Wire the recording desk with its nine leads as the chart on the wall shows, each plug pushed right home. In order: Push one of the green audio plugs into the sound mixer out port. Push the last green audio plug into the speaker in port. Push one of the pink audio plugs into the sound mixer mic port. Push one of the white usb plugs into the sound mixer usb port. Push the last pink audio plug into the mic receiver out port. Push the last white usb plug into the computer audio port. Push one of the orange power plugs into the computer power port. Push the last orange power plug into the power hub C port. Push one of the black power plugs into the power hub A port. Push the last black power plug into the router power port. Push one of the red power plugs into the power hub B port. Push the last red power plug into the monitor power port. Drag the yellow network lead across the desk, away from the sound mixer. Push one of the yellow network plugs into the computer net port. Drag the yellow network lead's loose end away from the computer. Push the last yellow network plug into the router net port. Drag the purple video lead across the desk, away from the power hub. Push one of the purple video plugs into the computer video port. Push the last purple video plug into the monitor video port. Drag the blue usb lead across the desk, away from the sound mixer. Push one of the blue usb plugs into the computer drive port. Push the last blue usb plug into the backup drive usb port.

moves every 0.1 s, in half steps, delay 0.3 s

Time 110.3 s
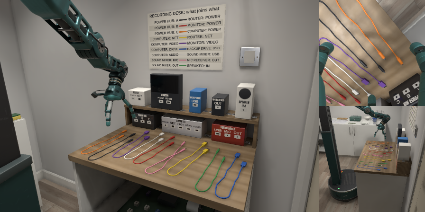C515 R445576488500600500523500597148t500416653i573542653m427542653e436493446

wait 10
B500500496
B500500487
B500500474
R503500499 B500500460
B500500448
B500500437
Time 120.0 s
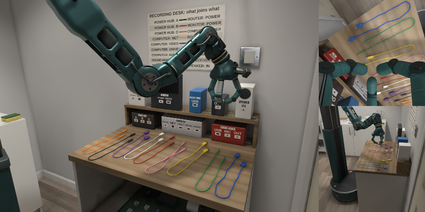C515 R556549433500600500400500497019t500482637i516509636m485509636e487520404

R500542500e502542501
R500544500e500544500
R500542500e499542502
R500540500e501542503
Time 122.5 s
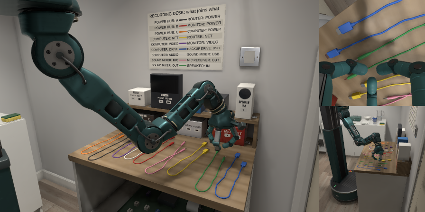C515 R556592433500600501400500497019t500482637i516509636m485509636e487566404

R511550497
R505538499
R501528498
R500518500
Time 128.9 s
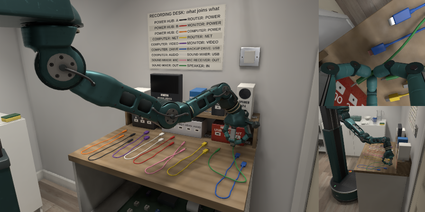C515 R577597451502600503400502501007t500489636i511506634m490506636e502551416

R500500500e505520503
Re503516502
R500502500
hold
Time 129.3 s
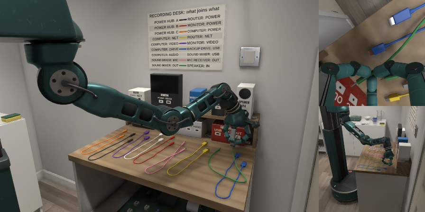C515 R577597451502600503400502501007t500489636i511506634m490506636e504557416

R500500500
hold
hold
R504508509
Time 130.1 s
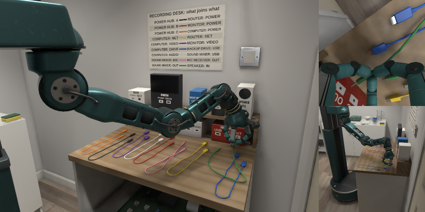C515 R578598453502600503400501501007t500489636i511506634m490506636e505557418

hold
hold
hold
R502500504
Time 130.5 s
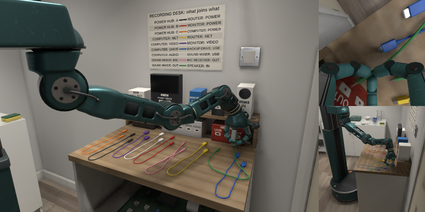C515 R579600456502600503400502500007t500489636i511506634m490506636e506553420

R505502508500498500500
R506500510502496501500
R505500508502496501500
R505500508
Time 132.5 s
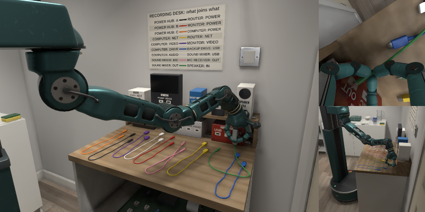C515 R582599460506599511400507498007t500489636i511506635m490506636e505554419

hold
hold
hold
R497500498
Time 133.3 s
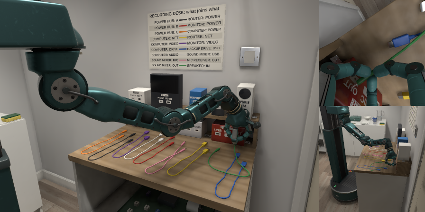C515 R581598460508598516400509498006t500489636i511506635m490506636e504558417

hold
hold
hold
Rt500505497i495497497m508495495
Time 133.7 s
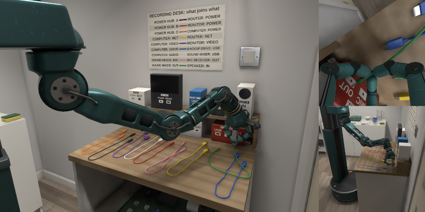C515 R580598457508598516400508498006t500489636i511506635m490506636e504561416

Rt500504498i496498498m507496496
hold
Rt500505497
R498504499495500501500
R498508496488500504500
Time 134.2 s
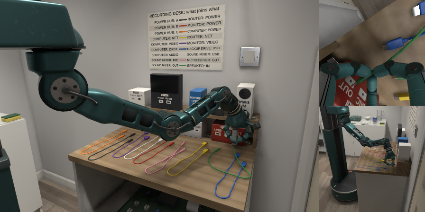C515 R580598457508598515400508498006t500489636i510506635m490506637e504561416

R498510496483500509500
R498510496483498509500
R497508498487498506500
R498504499
hold
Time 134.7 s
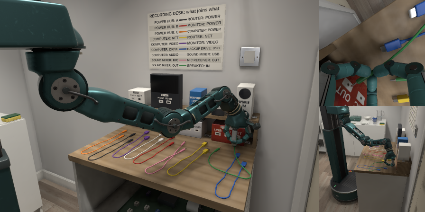C515 R580600457504600507400504497006t500489636i510506635m490506637e505555418

hold
R502500504
R505502508
R506502510
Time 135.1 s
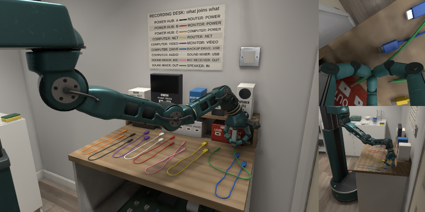C515 R580600456502600503400502496006t500489636i510506635m490506637e506553419

R506502510
R504500509
R504500509
R504500509t500506496i495497496m508495494
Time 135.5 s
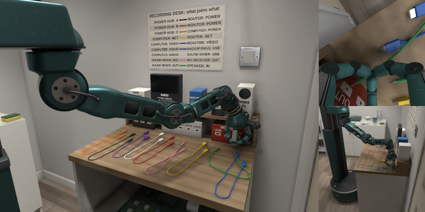C515 R580601458502600503400502497006t500489636i510506635m490506637e506550420

R506498510t500507496i494496496m509495494
R504498509i493496495m510494493
hold
Rt500507495
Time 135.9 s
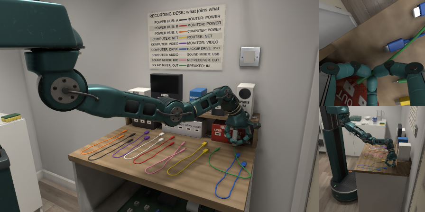C515 R581601458503600504400503496006t500489636i510506635m490506637e507550420

R500498507494502506500
hold
hold
R502494508497500505500
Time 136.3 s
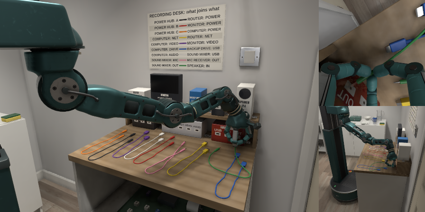C515 R582601459504600505400505496006t500489637i510506635m490506637e506551420

R502492508498500503500
R500490507501500503500
R500486507502500501500
R500488504502500501500
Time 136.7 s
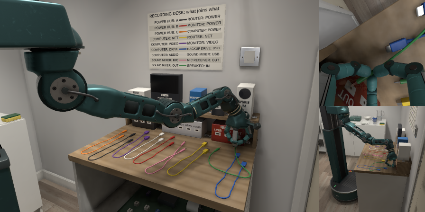C515 R582601459505600506400505497006t500489637i510506635m490506637e506551420

R501488505503502499500
R501486505504502498500
R503486507507500497500
R503486507508500495500
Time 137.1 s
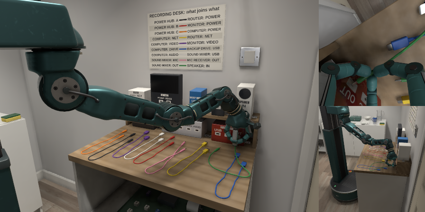C515 R582600459505599510400506497006t500489637i510506635m490506638e505554419

R503486507508500495500
R503488507507500497500
hold
hold
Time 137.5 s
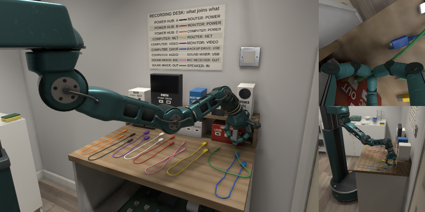C515 R582599459507599512400507497006t500489637i510506634m490506638e505556418

Rt500510493i491495495m514492489
Rt500517487i483490487m521488479
Rt500522480i476486477m528484468
Rt500523479m528484467
Rt500522479i477487478m529483467
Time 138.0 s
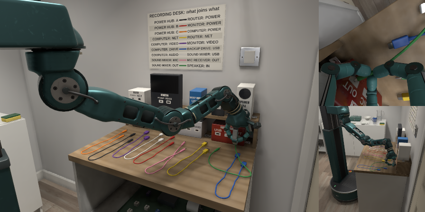C515 R582598460508599514400508498006t500489638i510506634m490506638e505557417

Rt500520483i485492487m526485472
Rt500519485i500500507m524486476
Rt500518487i507504514m523487479
Rt500516489m521488482
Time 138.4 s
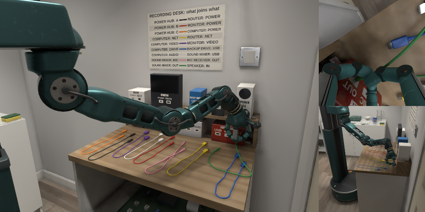C515 R582598459508599514400508498003t500492636i489494615m492505637e505557417

R503494511t500514490i506503506m518489485
R502492513t500513492i507504507m516491488
Rt500510494i509505508m513493491
Rt500508495i511506509m510494493
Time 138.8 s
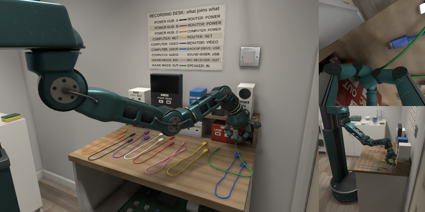C515 R582598459508599514400508498001t500492638i491495624m492505638e505557417

hold
R504496512
hold
hold
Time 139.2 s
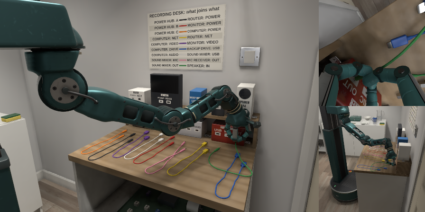C515 R581597459508599514400508498000t500492639i494496625m492505640e505557417

R505494515
R506492517
R507492520
R507492520m509495493
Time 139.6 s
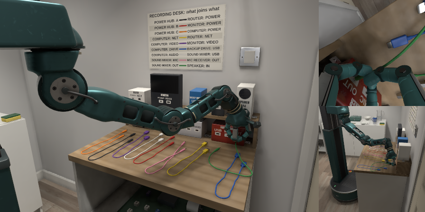C515 R581597459508599514400508498000t500492639i495497625m492505640e505557417

R505498515
Ri507504508
hold
hold
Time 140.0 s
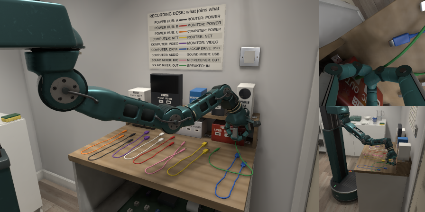C515 R582597460508599514400508498000t500492640i496498626m492505640e505555418

hold
R503496511
R501496505
R499496502
R498496499
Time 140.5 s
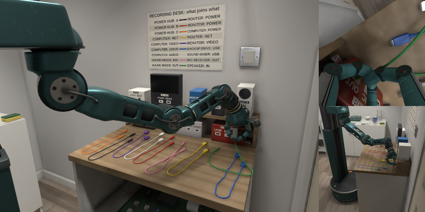C515 R582597460508599514400508498000t500492640i496498626m492505640e505555418

hold
R497496501
hold
R498498499
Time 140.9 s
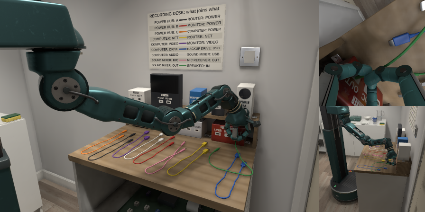C515 R582597460508599515400509498000t500491640i496498626m492505640e505557418

Rt500508494i507504508
Rt500504495i510506509m506497494
Rt500497497i515509510m499501496
R498498499t500492497i519511510m494504496
Rt500493497m494504497
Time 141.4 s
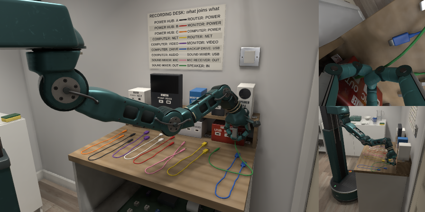C515 R581597460508599515400509498000t500491640i496498626m491505640e504557418

hold
hold
Ri502501501
Ri502501501
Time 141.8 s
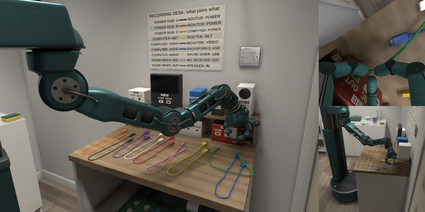C515 R581596460508598515400509498015t500483637i513508635m486508637e504557417

R499494497
R497488493
R494486487
R489486479
R487490467i499500500
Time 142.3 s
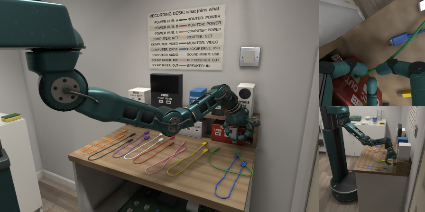C515 R581596460508598515400509498019t500482637i515509636m484509637e504558417

R487492455
R490500447
R493500449
R496502467
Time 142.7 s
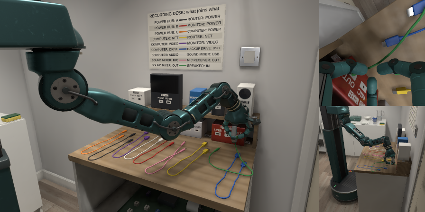C515 R579593455509598515400509498019t500482637i516509637m484509637e503563414

hold
R500500500
hold
R497496501499502502500
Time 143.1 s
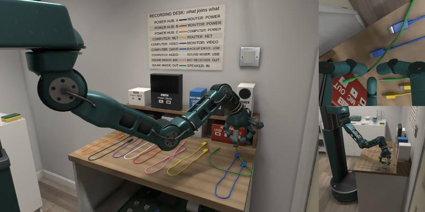C515 R578593446509598515400509498019t500482637i515509637m484509637e502567410

R482480510495510504500
R461464523489520507500
R437476535486524508500
R419500538485526510500
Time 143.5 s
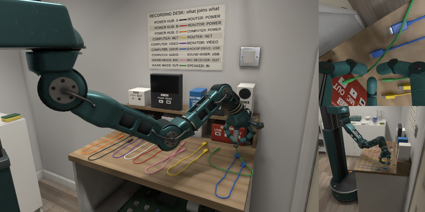C515 R578593446508599515400508498019t500482637i515509637m484509637e503567410

R411516540487526511500
R417516537487524511500
R448512525491516507500
hold
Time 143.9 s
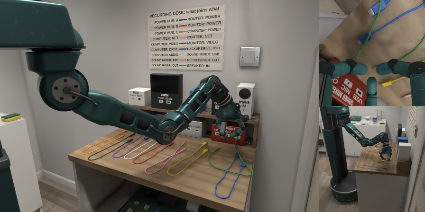C515 R564590453504600505401503515019t500482637i515509637m484509637e497566420

hold
R501500498
R501504498
R509524493
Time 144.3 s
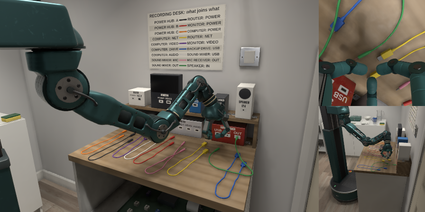C515 R554592457501600500403501525019t500482637i515509637m484509637e493566424

R517546487499502502500
R518556485
R513552489
R505538496
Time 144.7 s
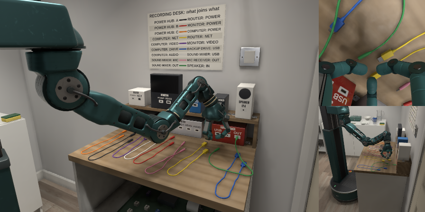C515 R556595456500600500403500525019t500482637i515509637m484509637e494568422

R500528500
R499518502
R500514500
hold
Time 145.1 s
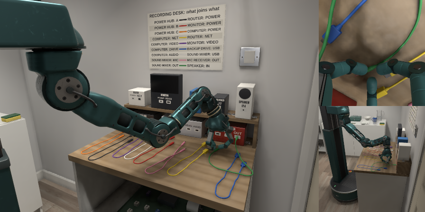C515 R558604454499600499403499525019t500482637i515509637m484509637e493570421

hold
hold
Rm501499500
Rt500505500i496498500m505497500
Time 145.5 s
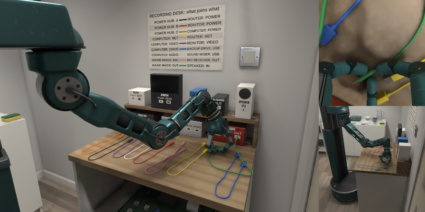C515 R558606454499600500403500525019t500482637i515509636m484509637e493571420

hold
Rt500505500i496498500m505497499
Rt500504500i496498500m505497499
Rt500500499i496498500m501500499
